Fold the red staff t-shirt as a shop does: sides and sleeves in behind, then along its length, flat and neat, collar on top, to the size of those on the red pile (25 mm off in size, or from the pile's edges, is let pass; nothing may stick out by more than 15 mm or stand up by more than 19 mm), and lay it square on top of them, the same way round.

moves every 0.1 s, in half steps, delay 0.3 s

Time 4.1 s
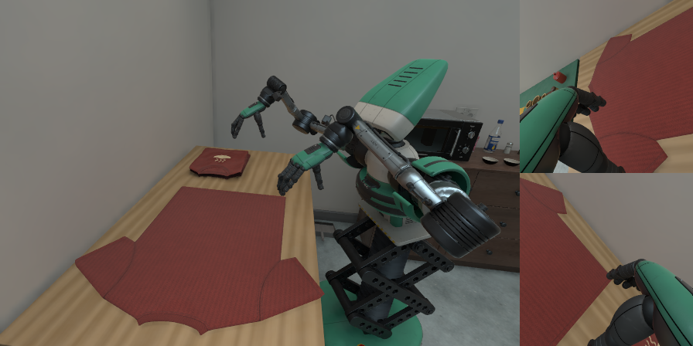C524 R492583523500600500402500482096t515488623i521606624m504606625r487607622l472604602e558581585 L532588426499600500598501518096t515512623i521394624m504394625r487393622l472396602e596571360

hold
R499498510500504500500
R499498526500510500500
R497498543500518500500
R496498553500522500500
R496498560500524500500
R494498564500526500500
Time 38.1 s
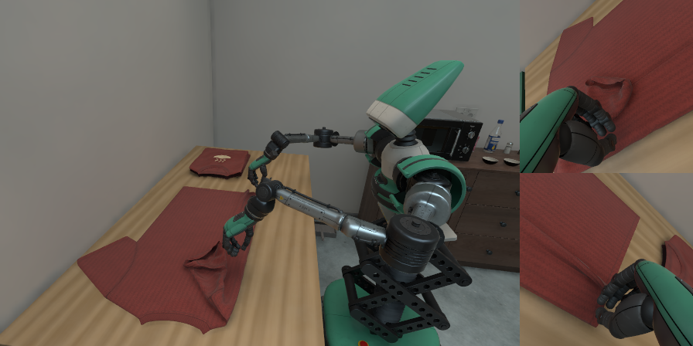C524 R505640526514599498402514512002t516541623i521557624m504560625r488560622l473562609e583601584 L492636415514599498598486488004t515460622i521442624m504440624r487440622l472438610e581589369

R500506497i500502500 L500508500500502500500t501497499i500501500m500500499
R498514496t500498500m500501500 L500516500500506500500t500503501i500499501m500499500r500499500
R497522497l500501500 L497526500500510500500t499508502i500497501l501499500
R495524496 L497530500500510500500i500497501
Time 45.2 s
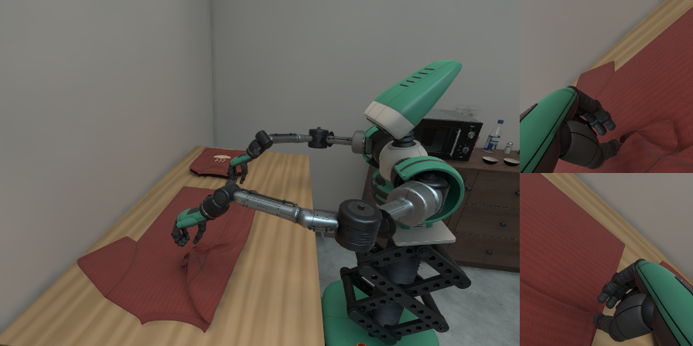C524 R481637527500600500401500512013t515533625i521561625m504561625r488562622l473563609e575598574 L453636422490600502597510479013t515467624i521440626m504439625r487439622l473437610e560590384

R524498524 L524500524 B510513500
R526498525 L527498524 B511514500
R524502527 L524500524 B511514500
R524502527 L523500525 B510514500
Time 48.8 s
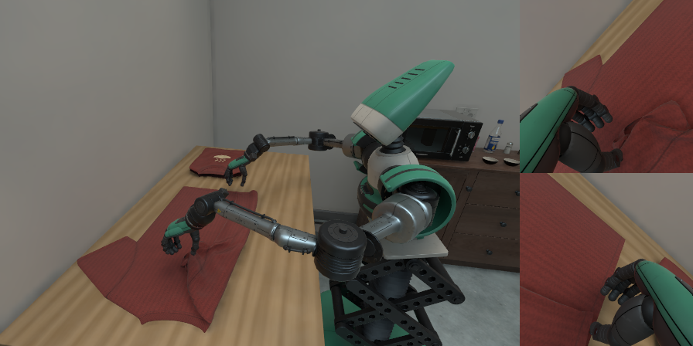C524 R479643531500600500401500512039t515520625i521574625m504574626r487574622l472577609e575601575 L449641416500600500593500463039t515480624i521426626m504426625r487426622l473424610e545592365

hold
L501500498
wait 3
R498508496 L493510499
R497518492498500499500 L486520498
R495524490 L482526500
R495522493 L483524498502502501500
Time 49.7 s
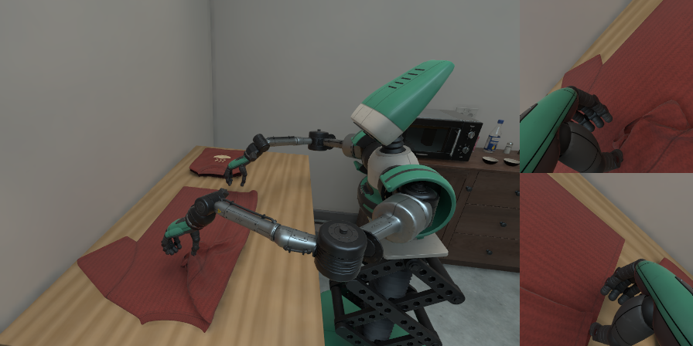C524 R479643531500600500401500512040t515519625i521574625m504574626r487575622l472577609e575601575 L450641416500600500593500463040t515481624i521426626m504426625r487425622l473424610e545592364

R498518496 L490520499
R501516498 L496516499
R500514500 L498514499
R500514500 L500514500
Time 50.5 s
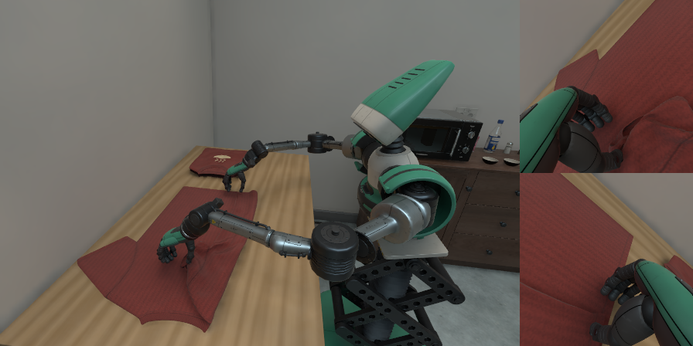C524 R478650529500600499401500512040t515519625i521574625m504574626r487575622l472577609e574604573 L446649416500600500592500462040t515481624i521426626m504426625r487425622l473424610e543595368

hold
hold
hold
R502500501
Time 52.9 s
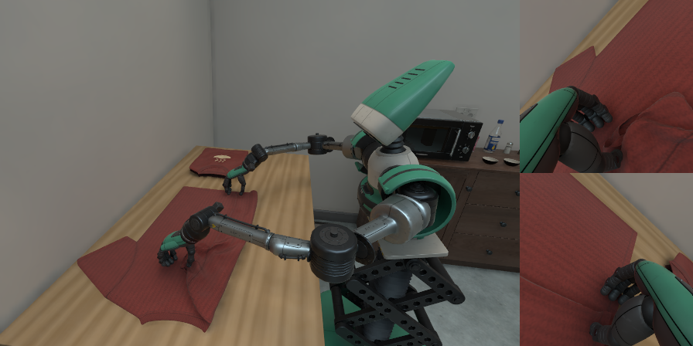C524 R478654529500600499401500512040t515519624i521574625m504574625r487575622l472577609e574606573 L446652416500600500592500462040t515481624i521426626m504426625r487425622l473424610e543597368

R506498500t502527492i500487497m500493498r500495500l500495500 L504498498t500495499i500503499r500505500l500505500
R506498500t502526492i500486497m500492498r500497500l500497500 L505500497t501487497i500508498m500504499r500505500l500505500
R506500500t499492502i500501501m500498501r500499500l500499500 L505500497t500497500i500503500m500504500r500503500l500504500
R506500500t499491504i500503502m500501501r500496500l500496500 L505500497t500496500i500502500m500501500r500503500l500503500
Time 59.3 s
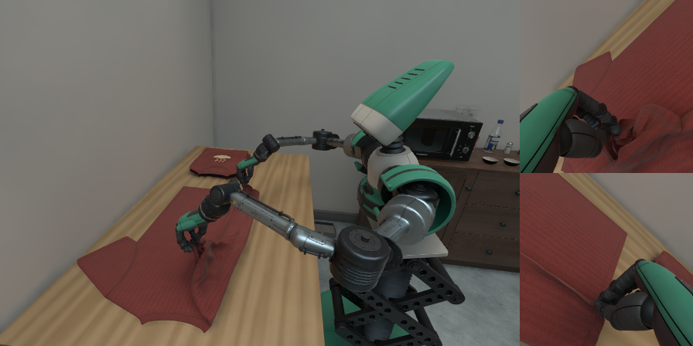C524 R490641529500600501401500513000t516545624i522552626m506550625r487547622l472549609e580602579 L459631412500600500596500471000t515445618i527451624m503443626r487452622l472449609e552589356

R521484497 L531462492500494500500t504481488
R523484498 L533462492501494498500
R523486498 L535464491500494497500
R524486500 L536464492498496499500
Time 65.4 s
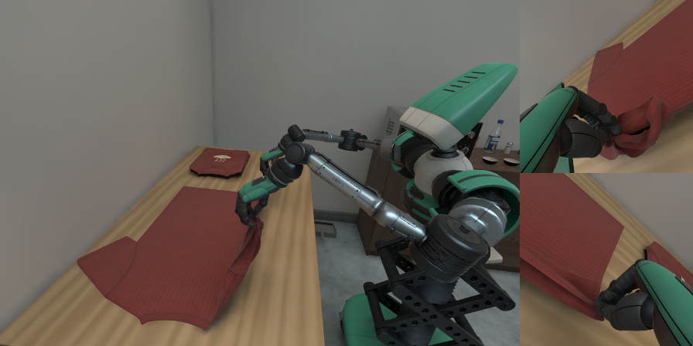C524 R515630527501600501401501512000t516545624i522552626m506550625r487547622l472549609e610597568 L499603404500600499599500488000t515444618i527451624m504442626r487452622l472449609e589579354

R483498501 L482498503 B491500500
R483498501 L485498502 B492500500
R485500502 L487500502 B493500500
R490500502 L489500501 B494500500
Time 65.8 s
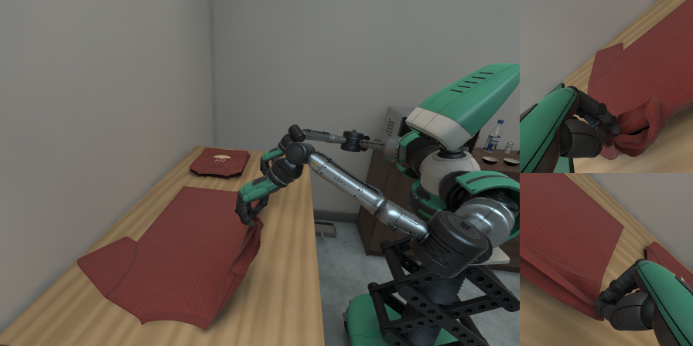C524 R515630527500600501401500512000t516545624i522552626m506550625r487547622l472549609e613597565 L500602404500600499599500488000t515444618i527451624m504442626r487452622l472449609e591579357

R493498502 B496500500
R496498502 L494498500 B497500500
hold
R498500499
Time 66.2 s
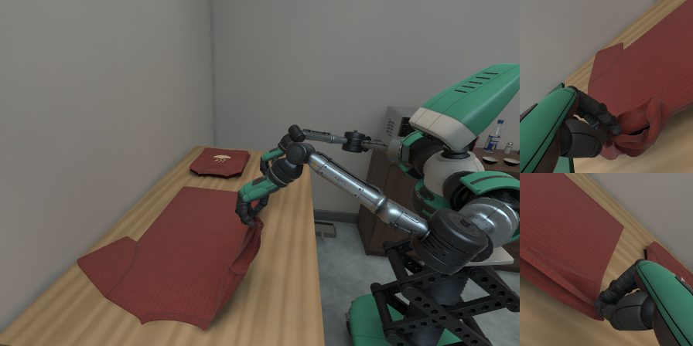C524 R515630527500600501401500512000t516545624i522552626m506550625r487547622l472549609e613597562 L500603404500600499599500488000t515444618i527451624m504442626r487452622l472449609e593579358

hold
hold
R502498501
hold
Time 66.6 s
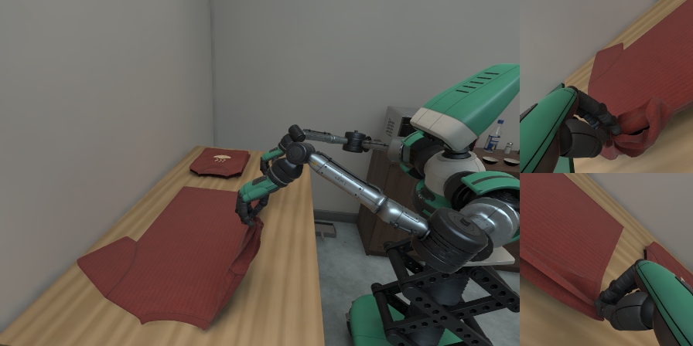C524 R515630527500600501401500512000t516545624i522552626m506550625r487547622l472549609e614597562 L500602404500600499599500488000t515444618i527451624m504442626r487452622l472449609e593579359

hold
L500500500501500498500
hold
hold
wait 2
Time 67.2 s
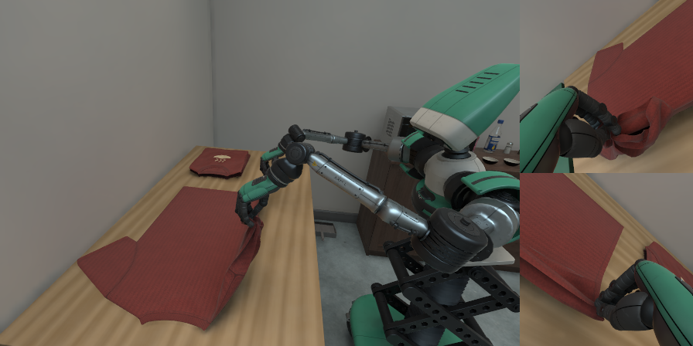C524 R515630527500600501401500512000t516545624i522552626m506550625r487547622l472549609e614597562 L499603404501600500599499488000t515444618i527451624m504442626r487452622l472449609e593579359

R506500500 L513502498
R511502499 L525508495
R515504498 L535512496
R518504497 L538512496
R518506497 L541514496
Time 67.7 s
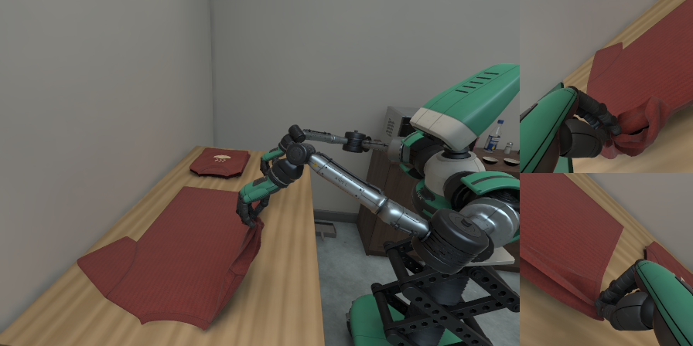C524 R515630527500600501401500512000t516545624i522552626m506550625r487547622l472549609e614597562 L501603404501600500599499488000t515444618i527451624m504442626r487452622l472449609e593579359

R520506499 L543516493
R521506497 L546520493
R521508497 L548522494
R523510498 L548524494
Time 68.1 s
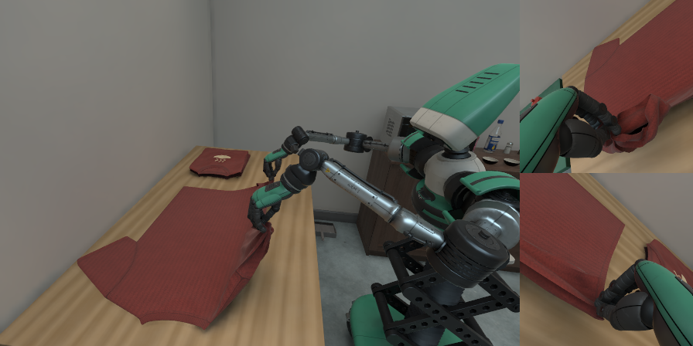C524 R519631526500600501401500512000t516545624i522552626m506550625r487547622l472549609e616598564 L509606403500600500599500488000t515444618i527451624m504442626r487452622l472449609e598581353

R523512498 L548526494
R523512498 L548530494
R521512497 L548532494
R521514497 L546534493
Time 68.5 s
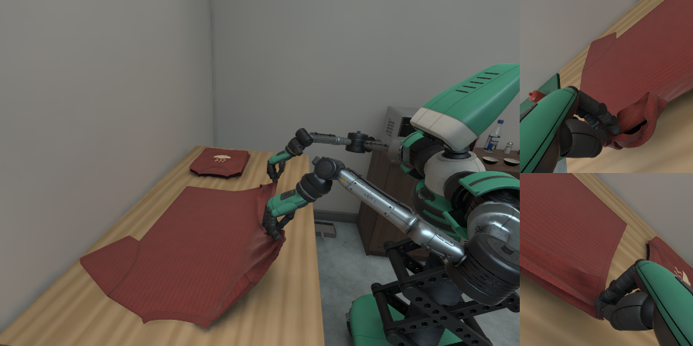C524 R523633526500600501401500512000t516545624i522552626m506550625r487547622l472549609e619599566 L518611402500600500599500488000t515444618i527451624m504442626r487452622l472449609e604584346

R521516497 L545536494
R520516499 L545538494
R518516497 L542538494
R518518497 L539540495
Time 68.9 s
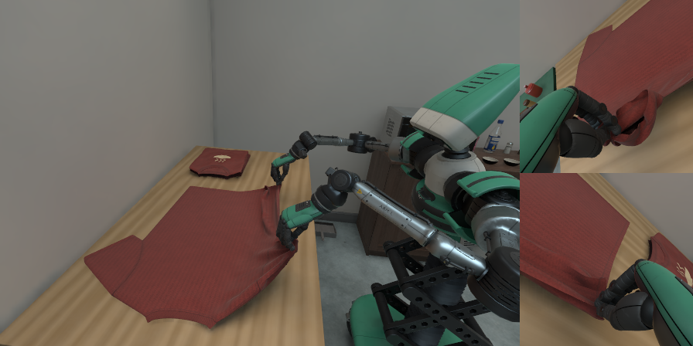C524 R527636526500600501401500512000t516545624i522552626m506550625r487547622l472549609e622600569 L528618401500600500599500488000t515444618i527451624m504442626r487452622l472449609e611586340

R517520499 L539542495500500500500
R517518499 L536542495
R516520500 L534542495
R514520499 L531542495
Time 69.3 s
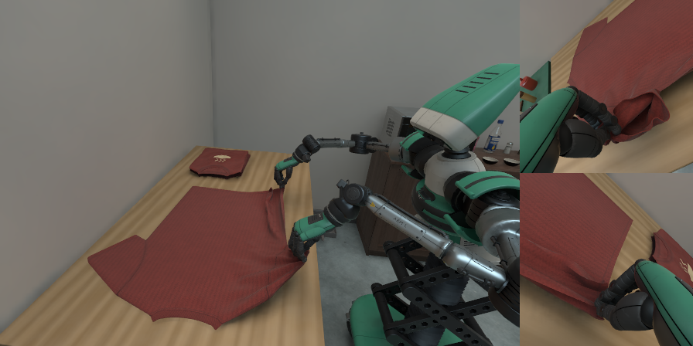C524 R531640525500600501401500512000t516545624i522552626m506550625r487547622l472549609e625601570 L536626400500600500599500488000t515444618i527451624m504442626r487452622l472449609e618588336

R513520498 L530542497
R511518499 L527542497
R511518499 L524540497
R508516499 L521538497
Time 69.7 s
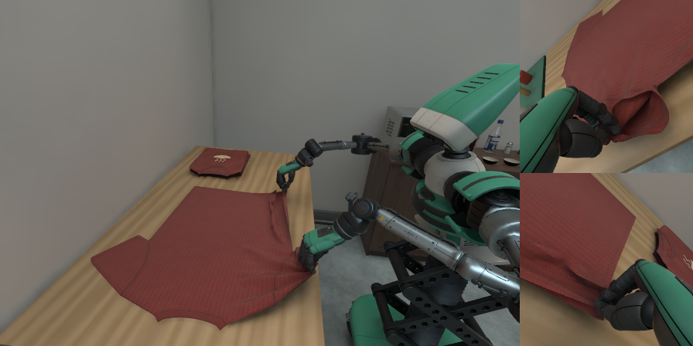C524 R534644525500600501401500512000t516545624i522552626m506550625r487547622l472549609e627603572 L543635399500600500599500488000t515444618i527451624m504442626r487452622l472449609e625590333

R508516499 L518534497
R507514498 L515532498
R507512498 L514526499
R510508498 L514518499
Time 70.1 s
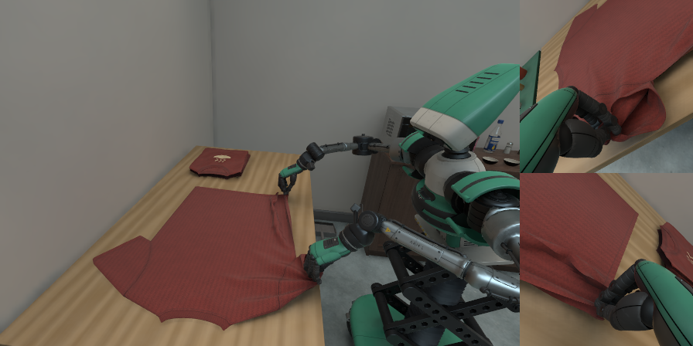C524 R536648525500600501401500512000t516545624i522552626m506550625r487547622l472549609e629604573 L548643399500600500599500488000t515444618i527451624m504442626r487452622l472449609e629590332

R514506499 L515510498
R518504500e513492509 L520508496
R523504498 L524510497
R524504497 L524510497
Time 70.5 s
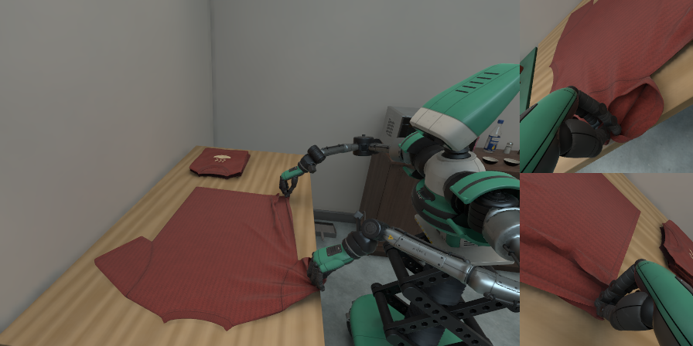C524 R538650524500600500401500512000t516545624i522552626m506550625r487547622l472549609e630605573 L550648398500600500599500488000t515444618i527451624m504442626r487452622l472449609e631591331

R524506497 L524510497
R520506499 L520508496
R517504499 L518508497
R510502498
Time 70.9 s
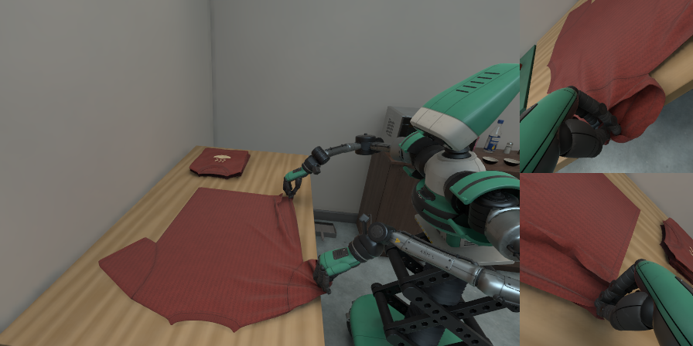C524 R542651524500600501401500512000t516545624i522552626m506550625r487547622l472549609e633604575 L555650398500600500599500487000t515444618i527451624m504442626r487452622l472449609e634590330

R504500498
hold
hold
hold
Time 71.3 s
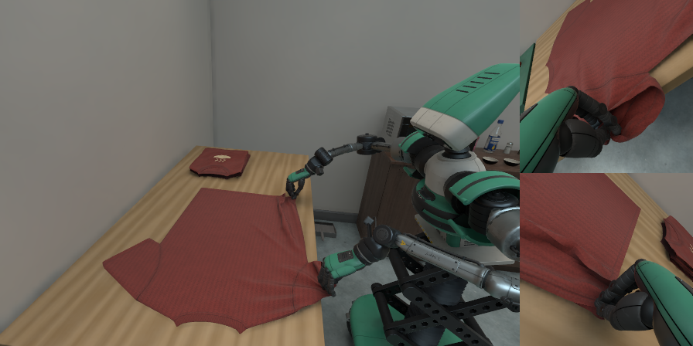C524 R545652523500600500401500512000t516545624i522552626m506550625r487547622l472549609e635604576 L558651397500600500599500487000t515444618i527451624m504442626r487452622l472449609e637590329

R507500501
R514500499499502502500
R520500499
R524498497
R527498500
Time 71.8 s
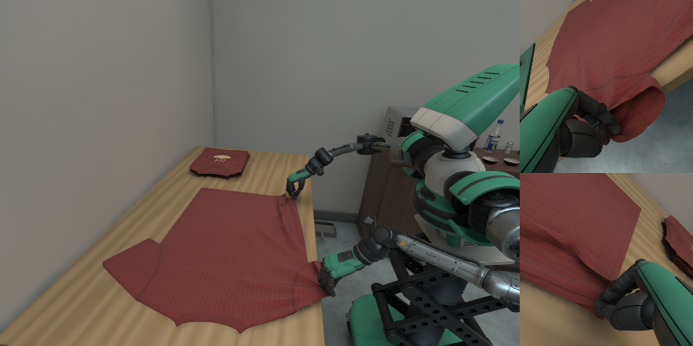C524 R546652523500600500401500512000t516545624i522552626m506550625r487547622l472549609e635604576 L558651397500600500599500487000t515444618i527451624m504442626r487452622l472449609e637590329

R528500498
R528500498
R525500498498500499500
R523500498
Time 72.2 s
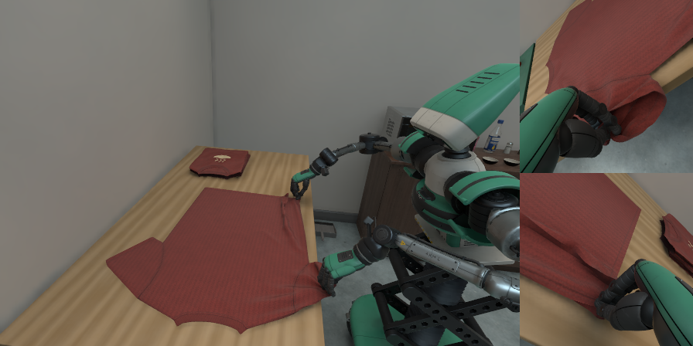C524 R550652523499600500401499513000t516545624i522552626m506550625r487547622l472549609e639603578 L558651397500600500599500487000t515444618i527451624m504442626r487452622l472449609e637590329

R518500497
R511500499
hold
hold
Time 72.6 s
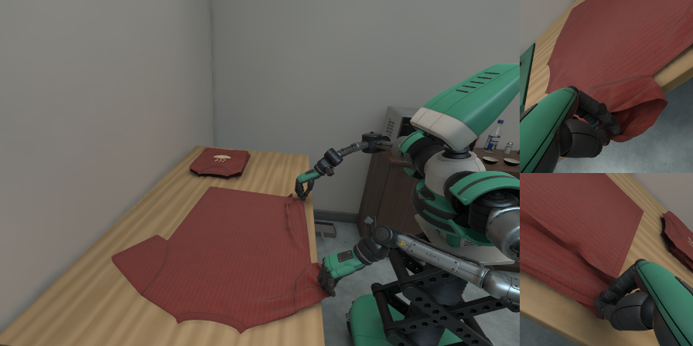C524 R555652523500600499401500513000t516545624i522552626m506550625r487547622l472549609e642602579 L558651397500600500599500487000t515444618i527451624m504442626r487452622l472449609e637590329

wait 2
L503500500
R504500498t504530484i497480491m499491495l500501500 L506500500t503486492i492511495m501512495r500499500l500499500
R506498500t501512494i499494497m499499498r500506500l500505500 L507500498t501502500i493503498m501506497r500494500l500495500
R506498500t500499500i499501500m499501500r500505500l499505500 L507500498t500515505i495497500m500502499r500492500
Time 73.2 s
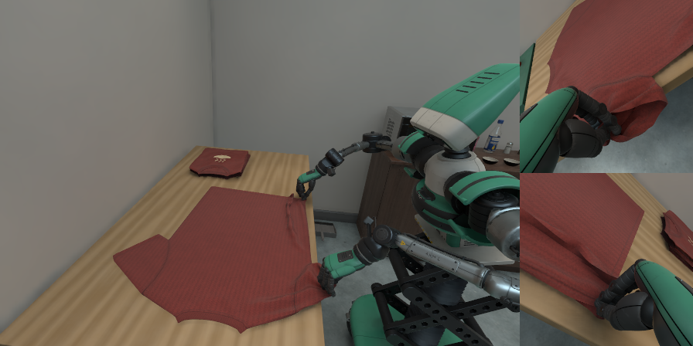C524 R556652523500600499401500513000t516545624i522552626m506550625r487547622l472549609e643602579 L558651397500600500599500487000t515444618i527451624m504442626r487452622l472449609e637590329

R506498500t500490500i499506499m499508500r500510500l500509500 L506500500t503524506i499490500m501498498r500487501l500488500
R506500500t499492501i499503499m499503500r500503500l500504500 L506500500t505524508i499493501m502504498r500495500l500494500
R506500500501500498500t498487501i499510500m499509500r500507500l501506500 L506500500t507533508i498486501m502500497r500493500l500492500
R506500500t499494501i499505499m499505500r500503500 L506500500t506520504i498493501m501500499r500498499l501497500
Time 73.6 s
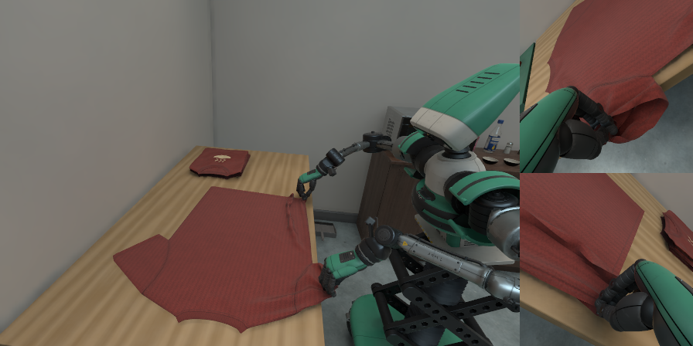C524 R557652522500600499401500513000t516545623i522553626m505552625r487552622l472553609e644602580 L559651397500600500599500487000t511445617i522448624m503439627r487446622l472445609e638589329

R505498497t500492500i499510498m500511499r500508500l500507500 L506500500t500509500i499489500m500492499r500493500l501492500
R506498500t500498500i500505499m500506500r500503500l500504500 L507500498t498497499i500494500m500496500r500497500l500497500
R506498500t500494500i500510499m501511499r500508500l500508500 L507498498t498499499i500490500m500492500r500493500l500493500
R506500500t500496500i500507500r500505500 L506498500t499499500r500496500l500496500
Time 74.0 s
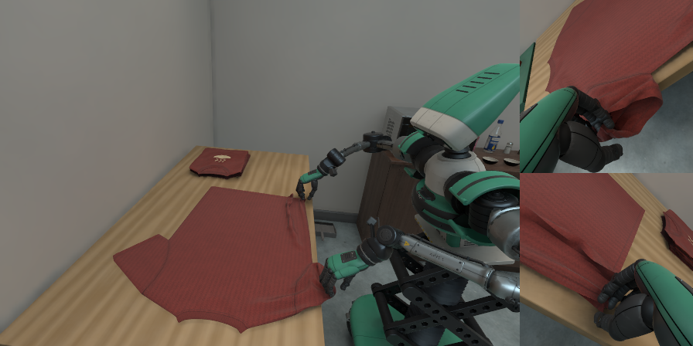C524 R558652522500600500401500513012t515534625i520561625m503560625r487559622l473560609e644602580 L560651397500600500599500487023t517476625i520437625m504438625r487438622l472436609e639589329

R506500500t500491500i500511500m501512499r500509500l500509500 L506500500t500504500i500491500m500492500r500494500l500494500
R506498500i500508500l500507500 L506500500
R506494500m500506500 L508496499
R506490500i500502501m500501501r500502500 L513490501i500499500
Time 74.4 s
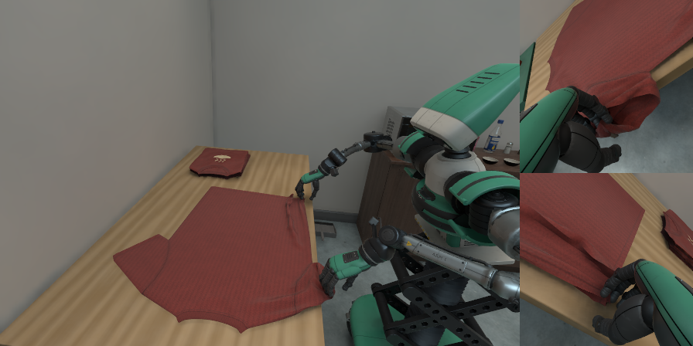C524 R559652522500600500401500513028t515528624i521571624m504571624r487566622l472568609e645602580 L561651397500600500599500487031t515475625i520427625m504429625r487431622l473430610e640589329

R506488500i500499501m500499501 L514486499i500501500m500501499
R507486498i500498501m500497501 L514486499i501502500m500502499
R507486498i500496501m500496501 L511488499i501503500m500502500e513502498
R506486500i500496501m500496501e502492501 L510486501i501504500m500503500e511504499
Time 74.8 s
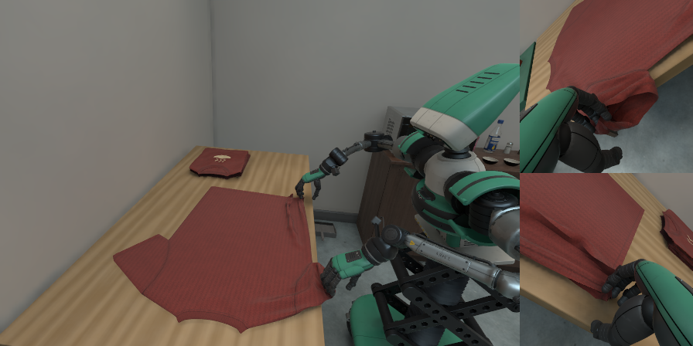C524 R560650522500600500401500513041t515522624i521578624m504578625r487572622l472574610e645601580 L563650397500600500599500487039t515477624i520423625m504424625r487429622l472427610e642588329

R501480498i500496500m500496500 L504480501
R497470497i500497500m500496500 L497468503i500503500m500502500
R497470497i500497500 L497468503
R497468497 L496466505
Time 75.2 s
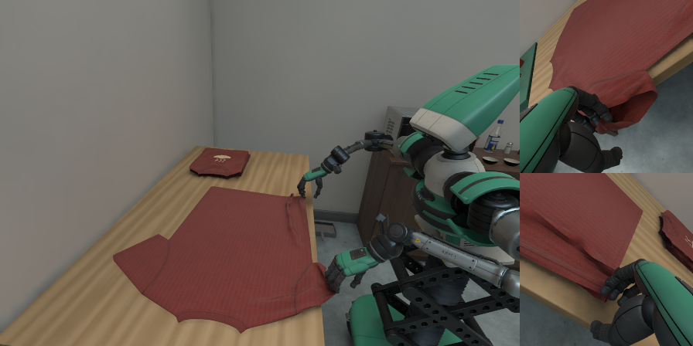C524 R562648522500600500401500513037t515522624i521574626m504574626r487572622l472574610e646600581 L565647397500600500599500488036t515478624i522427625m504427625r487428622l472427610e644589328

R497470497m500499499 L496466505
R495470496 L497466503
R494468498 L496466502
R497470497 L495468503
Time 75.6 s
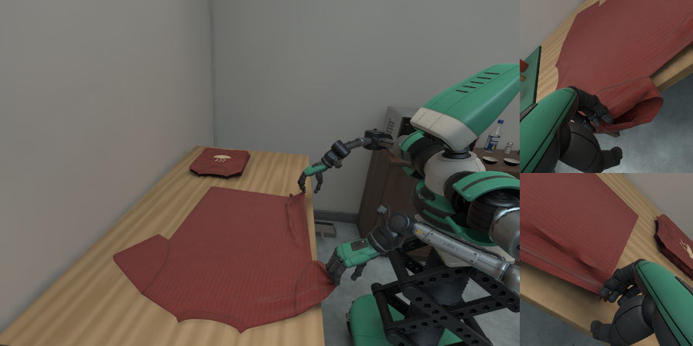C524 R561641521500600500401500513034t515522624i521571626m504571626r487572622l472574610e645599581 L565641398500600500599500488034t515478624i522429625m504428625r487428622l472427610e644588328

R498482499 L496480502
Ri499501499
R500498500 L500498500
Rm500501500
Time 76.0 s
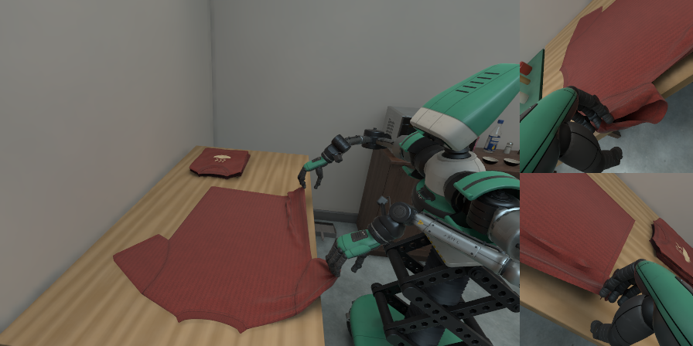C524 R560635521500600500401500513033t515522624i521570626m504570625r487572622l472574610e643598580 L564634398500600500599500488034t515478624i522429625m504428625r487428622l472427610e643588329

Ri500501500
Rm500501501
hold
hold
hold
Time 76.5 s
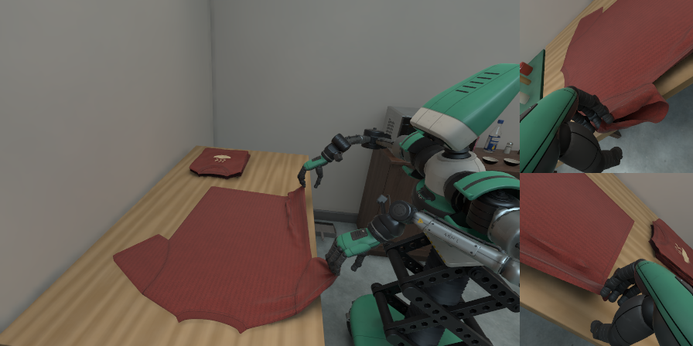C524 R560635521500600500401500513034t515522624i521571625m504571625r487572622l472574610e643597580 L564634398500600500599500488034t515478624i522429625m504428625r487428622l472427610e642588329

hold
hold
Ri501500501
Rm500499499
hold
Ri500499500
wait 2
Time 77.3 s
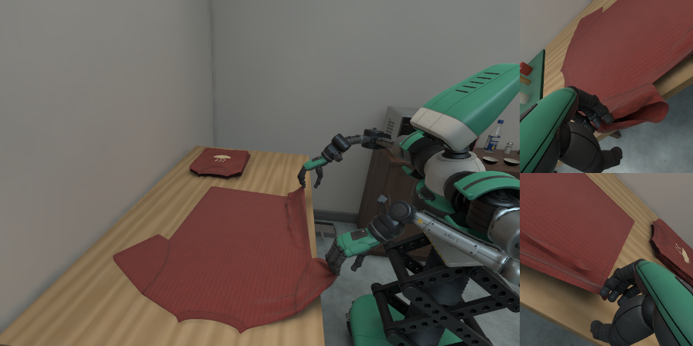C524 R560635521500600500401500513035t515522624i521572626m504572626r487572622l472574610e643598580 L564634398500600500599500488034t515478624i522429625m504428625r487428622l472427610e642588329

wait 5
L503500500500500503500t500502500i499498500m500499500r500498500l500498500
Lt500503500i499496500m500497500r500496500l500496500
L501500498500500503500t500505500i500495500m500495500r500495500l500495500
L498500499500500503500t500503500i500498500m500498500r500497500l500497500
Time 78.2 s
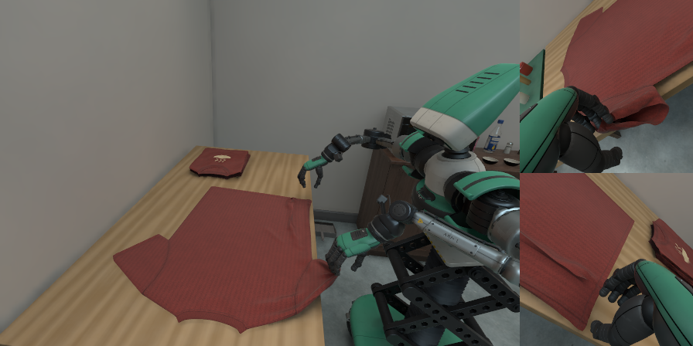C524 R560635521500600500401500513034t515522624i522571626m504571625r487572622l472574610e643597580 L564634398500600500599500488034t515478624i522429625m504428625r487428622l472427610e642588329

L498500499t500505500i500495500m500496500r500496500l500495500
hold
Li500497500r500497500
hold
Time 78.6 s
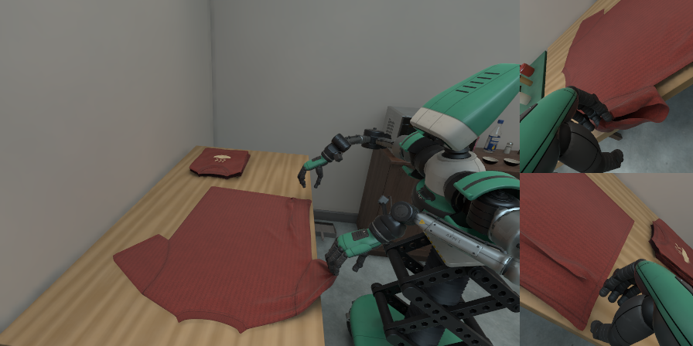C524 R560635521500600500401500513034t515522624i522571626m504571625r487572622l472574610e643597580 L564634398498600500599502488042t515482624i521425625m504424625r487424622l472422610e644588328

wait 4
Lt500504500i500496500m500497500r500497500l500497500
Lt500509500i500491500m500491500r500491500l500491499
Lt500514500i500486500m500486500r500486500l501490498
Lt500517500i500486500m500483500r500483500l501488497
